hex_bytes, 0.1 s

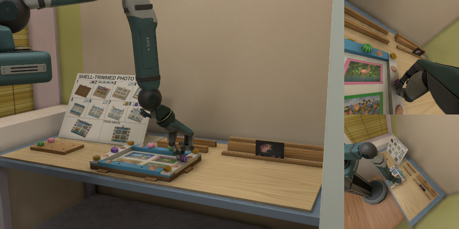R 25 400 1309, 0 100 -1, 91 0 40, 0, tips 9 36 122, 20 39 116, 7 44 72. Base. Camera 1259, 0 19 98, 100 1 0

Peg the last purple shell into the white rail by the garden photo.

7FB8027D3800800800BAC8008008007F784E805800800800800800800
